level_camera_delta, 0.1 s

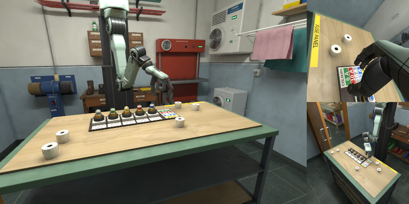R 39 182 816, 0 100 1, 94 1 -33, 57, tips 19 18 149, 31 94 150, 8 94 149, -13 48 80. Base. Camera 300, 0 27 96, 100 2 0

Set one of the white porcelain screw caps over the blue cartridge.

R538501519499482500501t500500500i500499500m500500500r500500500 B500500500
